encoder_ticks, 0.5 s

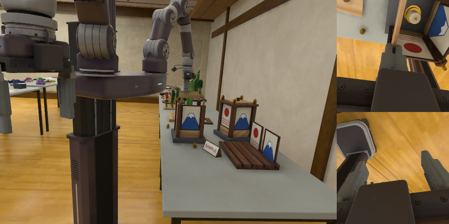R joints 60 27 0 118 0 34 -60, 238 -498 350, 0 0 -100, 0 -100 0, 94. L joints 85 20 26 109 0 25 -56, 92 531 294, 0 1 -100, 48 -88 -1, 4. Torso joints 867. Base. Camera 570 -701 443, -42 88 -22, 89 44 5
2732,2358,2048,3394,2048,2441,1364,94,3010,2273,2341,3283,2045,2336,1415,4,867,0,0,2048

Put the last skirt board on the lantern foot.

2732,2358,2048,3394,2048,2440,1364,94,3010,2290,2351,3276,2045,2317,1414,0,867,0,0,2048
